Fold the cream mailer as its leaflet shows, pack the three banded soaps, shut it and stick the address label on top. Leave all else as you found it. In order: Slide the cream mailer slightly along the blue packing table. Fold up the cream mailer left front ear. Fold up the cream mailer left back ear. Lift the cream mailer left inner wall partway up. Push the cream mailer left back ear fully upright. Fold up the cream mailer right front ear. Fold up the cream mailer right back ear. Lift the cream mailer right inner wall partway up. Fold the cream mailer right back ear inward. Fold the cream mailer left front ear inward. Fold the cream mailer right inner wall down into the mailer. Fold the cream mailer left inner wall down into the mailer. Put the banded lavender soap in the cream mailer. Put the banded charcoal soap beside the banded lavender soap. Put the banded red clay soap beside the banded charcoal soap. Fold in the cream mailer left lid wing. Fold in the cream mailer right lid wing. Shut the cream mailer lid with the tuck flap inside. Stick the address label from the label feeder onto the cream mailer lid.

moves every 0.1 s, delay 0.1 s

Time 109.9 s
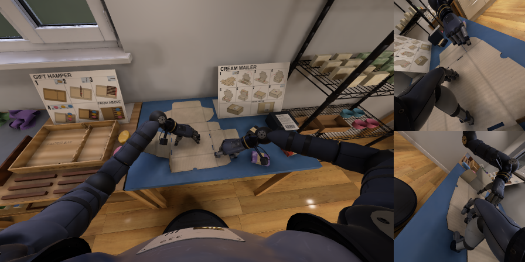C551 R535654327483599505402484494032t516514607i516578607m506544575r490540566l479539560e623581284 L487651347503600503401504486096t515515622i521394624m505396624r487393621l471396602e420616280 E495552

R493504501 Lt500494502m498493502
Rt500503499 Lt500494502
Lt500494502m498493502
Rt500504499 Lt500493502m498492501
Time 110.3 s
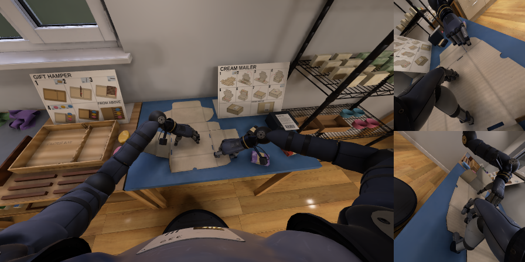C551 R535654327484599504402484494033t516513608i516578607m506544575r490540566l479539560e623581285 L487651347504600503401504486096t515514622i521394624m505396625r487393621l471396602e420616280 E495552

Rt500505499 Lm497492501
Lt500492502m497491501
Rt500506498
hold
Rt500506498 Lm497490500
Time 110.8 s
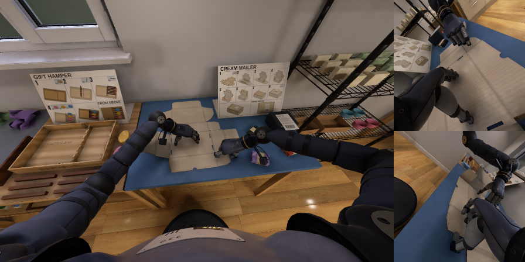C551 R535654327484599505401484494032t516514607i516578607m506544575r490540566l479539560e623581285 L487651347504600503401504486096t515513622i521394624m505395626r487393621l471396602e420616280 E495552

R493504501499499502500t500506498 Lt500494501m497490499
R493500501499499506500
R493495501499500510500t499506498
R493491501498500515500 Lt500495501m496490499
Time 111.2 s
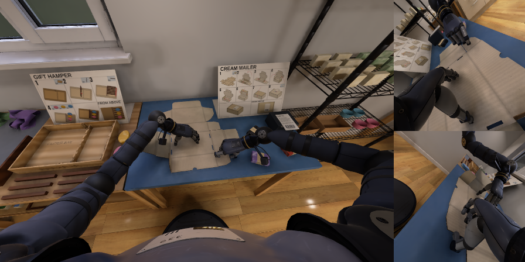C552 R535653327478597504403478493032t517514608i516578607m506544575r490540566l479539560e623582282 L487651346503600503401504486096t515513622i521394624m505394626r487393621l471396602e420616280 E495552

R494489501498500518500t499507497
R494487501499500518500
R493487501499500515500t498507496e501506493 Lt502495501
R489487501499499509500
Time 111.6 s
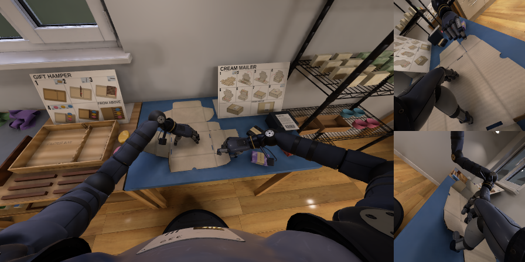C551 R534647326457590503410457494029t516517607i516578607m506544575r490540566l479539560e625584277 L486651347503600503401503487096t514513622i521394624m504393625r487393621l471396602e420616280 E495552

R486489501499499503500t498506497
R483490501499499498500t498504498
R480493501499499494500t498501499 Lt503495501m498494500
R477494500499499490500t499499500
